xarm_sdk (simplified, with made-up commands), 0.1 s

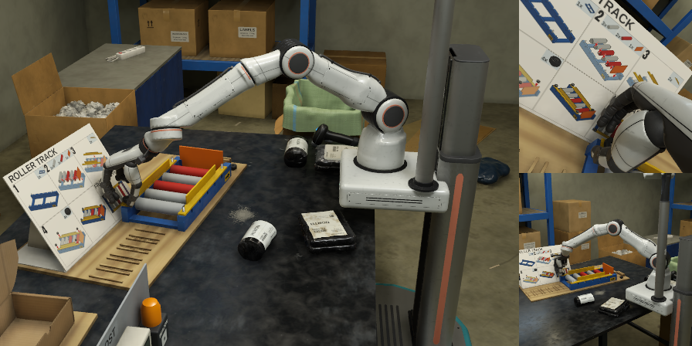R 841 256 97, 10 -3 -99, 96 -25 10, 36, tips 22 38 177, 34 95 178, 9 96 178, -14 57 94, -31 55 84. Base. Camera 206 1901 977, 12 -90 -42, -99 -13 0
arm.set_servo_cartesian([841.0, 255.8, 96.7, 174.1, 0.3, 75.2])
arm.set_gripper_position(226)
arm.move_thumb(21.6, 37.9, 176.8)
arm.move_index(33.7, 95.1, 178.2)
arm.move_middle(9.2, 95.6, 178.0)
arm.move_ring(-13.8, 57.3, 94.0)
arm.move_little(-30.6, 55.1, 84.5)
base.move(0.0, 0.0, 0.0)

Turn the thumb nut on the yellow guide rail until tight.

arm.set_servo_cartesian([820.9, 248.0, 98.4, 173.9, 0.1, 75.2])
arm.set_gripper_position(221)
arm.move_thumb(22.3, 38.8, 177.0)
arm.move_index(33.6, 95.0, 178.2)
arm.move_middle(9.2, 95.7, 177.9)
arm.move_ring(-13.9, 57.5, 94.0)
arm.move_little(-30.0, 55.9, 83.8)
base.move(0.1, 0.0, 0.0)
